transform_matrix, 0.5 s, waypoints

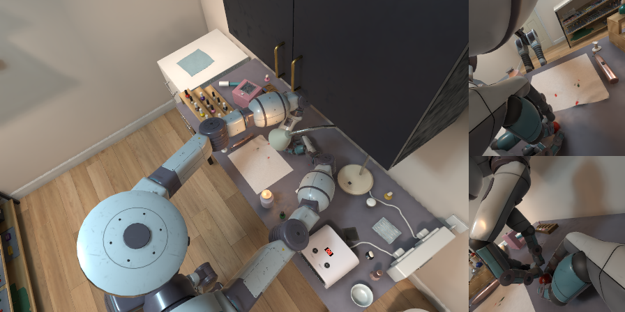R 826 328 15, -58 68 -45, 76 64 -1, 11, tips 22 37 153, 23 80 155, 9 56 79. L 824 339 60, 0 -1 -100, 94 34 -1, 3, tips 21 -47 153, 34 -68 154, 8 -71 154. Base. Camera 316 -329 1339, 17 50 -85, 83 -54 -16
right matrix: -0.282 0.764 -0.580 0.826 0.347 0.645 0.681 0.328 0.895 -0.009 -0.446 0.015; gripper: 0.011; thumb: 0.022 0.037 0.153; index: 0.023 0.080 0.155; middle: 0.009 0.056 0.079
left matrix: -0.341 0.940 -0.003 0.824 0.940 0.341 -0.011 0.339 -0.009 -0.006 -1.000 0.060; gripper: 0.003; thumb: 0.021 -0.047 0.153; index: 0.034 -0.068 0.154; middle: 0.008 -0.071 0.154
base: 0.000 0.000 0.000

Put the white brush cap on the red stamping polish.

right matrix: -0.282 0.764 -0.581 0.826 0.347 0.645 0.681 0.328 0.895 -0.009 -0.447 0.014; gripper: 0.000; thumb: 0.022 0.042 0.152; index: 0.024 0.072 0.153; middle: 0.009 0.056 0.080
left matrix: -0.341 0.940 -0.002 0.825 0.940 0.341 -0.010 0.339 -0.009 -0.005 -1.000 0.060; gripper: 0.010; thumb: 0.021 -0.042 0.153; index: 0.034 -0.073 0.154; middle: 0.008 -0.076 0.154
